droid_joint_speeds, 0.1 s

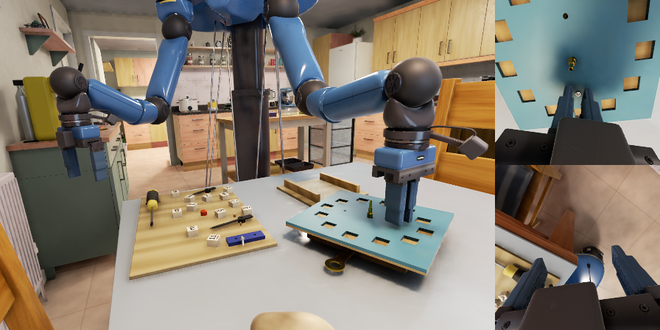R joints -8 28 83 0 -111 7, 590 -148 102, 0 0 -100, 0 -100 0, 94. L joints 39 33 67 0 -100 -167, 507 560 59, 0 0 -100, -79 62 0, 15. Torso joints 655. Base. Camera 1005 506 267, -88 -42 -24, -42 91 -5

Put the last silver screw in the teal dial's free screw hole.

[0.00, 0.01, -0.01, 0.00, 0.01, 0.00, 0.00, -0.25, -0.09, 0.37, 0.00, -0.28, 0.67, 0.79, 0.000, 0.000, 0.000, 0.00]
